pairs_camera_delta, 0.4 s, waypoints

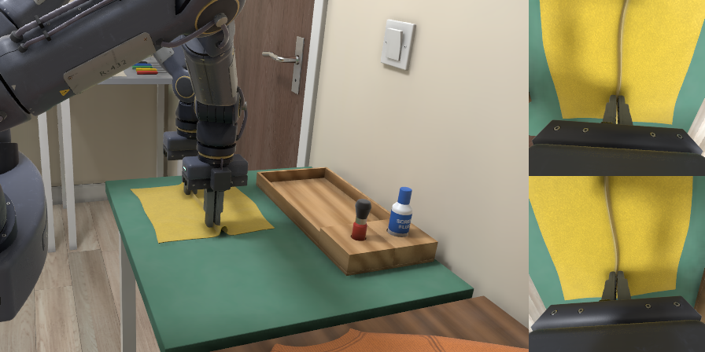R -97 81 1002, -8 93 36, 92 -7 38, 3. L -157 25 1134, -8 93 36, -92 7 -39, 3. Base. Camera 455, 8 -93 -36

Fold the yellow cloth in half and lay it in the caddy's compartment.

R: position x=+13 y=-36 z=-14 rotation rx=-0.6 ry=-0.4 rz=-0.4 grip=+3 | L: position x=+13 y=-36 z=-14 rotation rx=+0.1 ry=-0.1 rz=-0.1 grip=+3 | base forward=+0 left=+0 turn_left=+0.0
